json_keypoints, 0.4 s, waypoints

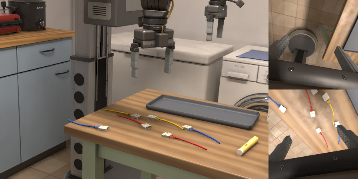R 521 -582 179, 0 0 -100, 39 92 0, 110. L 522 -67 226, 1 -1 -100, 1 -100 1, 110. Camera 1032 -1566 442, -48 83 -28, 86 51 4
{"right": {"points": [521.3, -582.0, 299.4, 495.8, -642.0, 179.5, 546.6, -522.3, 179.3]}, "left": {"points": [521.7, -65.6, 345.9, 522.7, -131.5, 226.4, 522.0, -1.5, 225.4]}}

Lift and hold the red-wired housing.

{"right": {"points": [520.8, -582.3, 212.6, 503.2, -623.0, 92.4, 539.1, -540.5, 92.9]}, "left": {"points": [463.3, -58.7, 337.1, 495.3, -136.4, 240.3, 481.0, -52.7, 210.3]}}
